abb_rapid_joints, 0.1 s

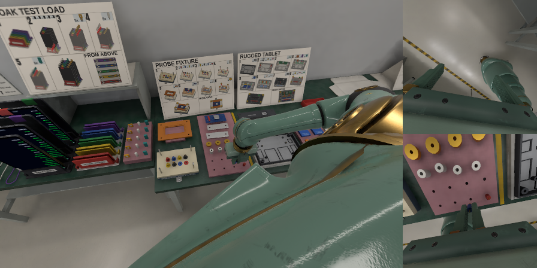R joints 9 71 -52 119 68 -75 99, 255 -357 59, 1 0 -100, -48 -88 0, 10. L joints -1 104 -19 116 113 -74 44, 322 471 254, 0 0 -100, 0 -100 0, 110. Torso joints 426. Base. Head -38 53. Camera 97 -46 680, 47 -37 -80, -62 -79 0
T_ROB_R: MoveAbsJ [9.2,71.2,-51.5,118.5,68.2,-74.9,98.7], vmax, fine, tool0;
T_ROB_R: g_MoveTo 10.5;
T_ROB_L: MoveAbsJ [-1.5,103.5,-18.9,116.0,112.9,-73.9,44.5], vmax, fine, tool0;
T_ROB_L: g_MoveTo 110.0;
Set_torso [426.3];
Set_base [0.0,0.0,0.0];
Set_head [-38.1,53.4];

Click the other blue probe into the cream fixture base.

T_ROB_R: MoveAbsJ [14.8,70.5,-50.3,123.8,75.7,-85.6,104.6], vmax, fine, tool0;
T_ROB_R: g_MoveTo 0.5;
T_ROB_L: MoveAbsJ [-1.6,103.4,-18.8,115.9,112.9,-74.0,44.5], vmax, fine, tool0;
Set_head [-37.9,53.4];
